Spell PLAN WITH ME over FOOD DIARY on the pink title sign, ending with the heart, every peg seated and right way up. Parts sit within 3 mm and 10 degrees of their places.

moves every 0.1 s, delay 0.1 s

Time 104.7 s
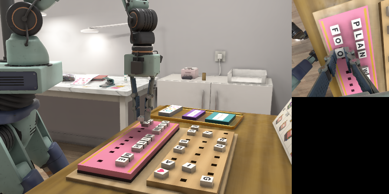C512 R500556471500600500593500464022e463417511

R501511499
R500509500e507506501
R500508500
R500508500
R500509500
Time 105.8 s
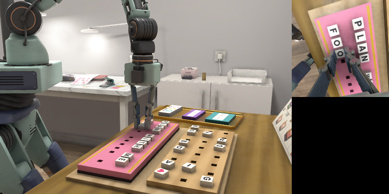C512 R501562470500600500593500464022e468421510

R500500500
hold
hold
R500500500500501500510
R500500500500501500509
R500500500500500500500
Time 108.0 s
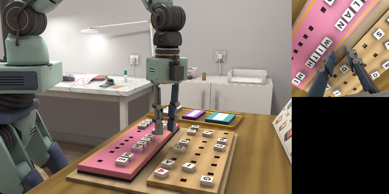C512 R516556442499600501583500555031e472425487

R517505470500470499500
R511504480499480499500
R506503489499489499500
R503501496500495499500
R501500499
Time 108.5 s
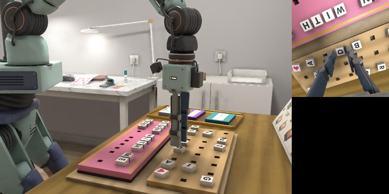C512 R524559427500600500547500588031e475432474

hold
hold
R500506500e504505503
R501512499500501500500e507509502
R501512500e505508499
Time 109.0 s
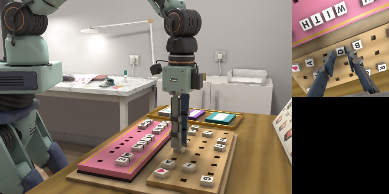C512 R524561427500600500547500588031e476433474

R500509499e503505498
R499505500e501502499
hold
R500500500
R500499500500500500483
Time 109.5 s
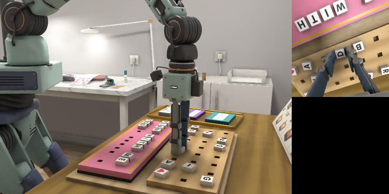C512 R524564427500600500547500588031e477436473

R500500500
hold
hold
hold
hold
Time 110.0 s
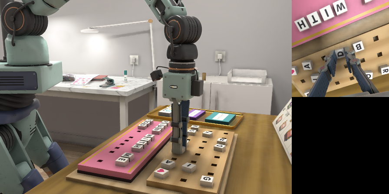C512 R524564427500600500547500588022e477436473

hold
hold
R500497500500497500500
R500492500500495500500
R500487500
R500485500500498500500
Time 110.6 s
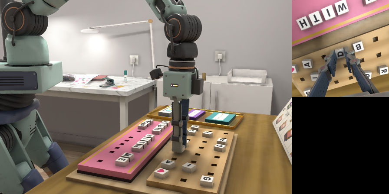C512 R524562427500600500544500590022e477435473

R498485503500496501500
R495485507500492500500
R489489514500482500500
R484492521500472500500
R479496529500463500500
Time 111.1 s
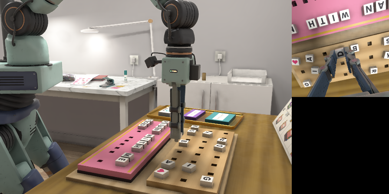C512 R522555430500600500529500596022e472428475

R476499533500458501500
R474501535501455501500
R474501535501455501500
R474502535501455500500
R475503533501457500500
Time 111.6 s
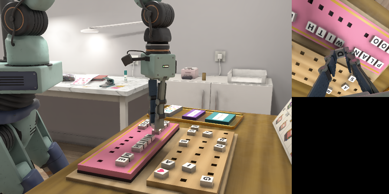C512 R509554448500600500452500588022e461416478

R478503529501461501500
R481503525500468501500
R487502517500479500500
R494501509501488500500
R498501503
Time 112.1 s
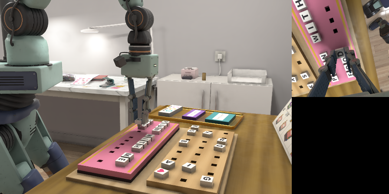C512 R498555463500600499409501541022e454411479

hold
hold
hold
R501505500
R501510500
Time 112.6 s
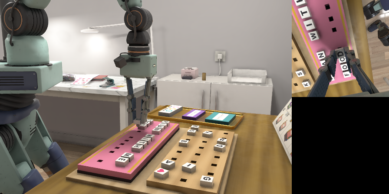C512 R498556464500600500407500537022e454411478

R501511500
R501509500
R501508500
R500508500
R500510500
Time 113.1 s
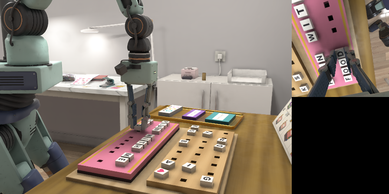C512 R498561464500600500407500537022e458414477

R500511501
R500508501
R500508500500500500500
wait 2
R500504501
R500500501
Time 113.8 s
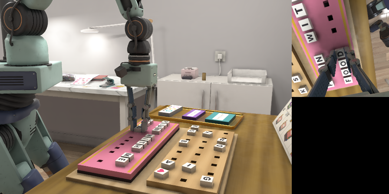C512 R498562464500600500407500537022e459415477

hold
R500499500
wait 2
R500499500500500500510
R500500500500500500509
hold
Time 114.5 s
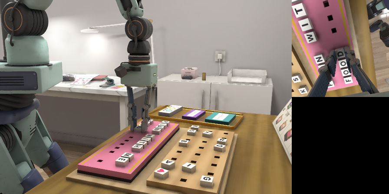C512 R498562464500600500407500537023e459414477

hold
hold
hold
R500494500
R500488500
R502487499
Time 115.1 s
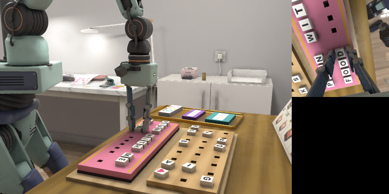C512 R498561464500600500407500537031e458414477

R506489497500501500500
R516491490500502500500
R527494482500504500500
R540498475500506500500
R548500470500507500500e524523490
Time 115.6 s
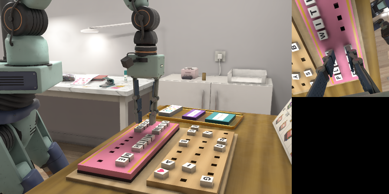C512 R505555459500600500408500540031e457413477

R552501467500507500500e527528489
R554502467500507500500
R553504466499507499500
R553506467499507499500
R547506470500507499500
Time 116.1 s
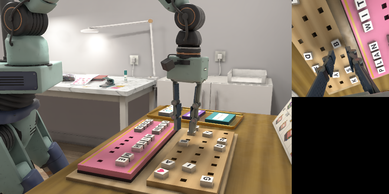C512 R530556444499600500414499551031e472430469

R539506475500506498500
R525504483499503498500
R514502491499501499500
R507501496499501499500
hold
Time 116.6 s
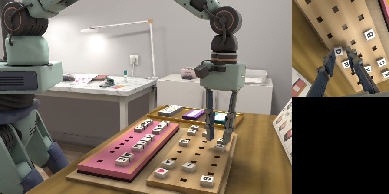C512 R550559430499600501419499559031e480448464

hold
hold
R501506500
R501512501
R501513501
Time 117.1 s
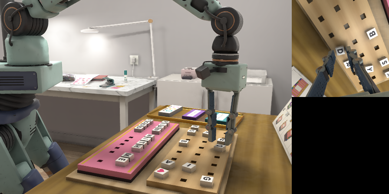C512 R551560430500600500419500559031e481448464

R501509500
R500504500
hold
hold
R500500500500500500483
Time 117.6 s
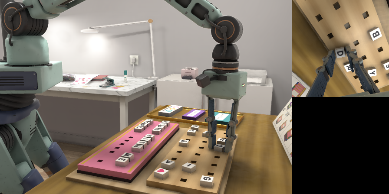C512 R551564430500600500419500559031e482451463

hold
hold
hold
hold
hold
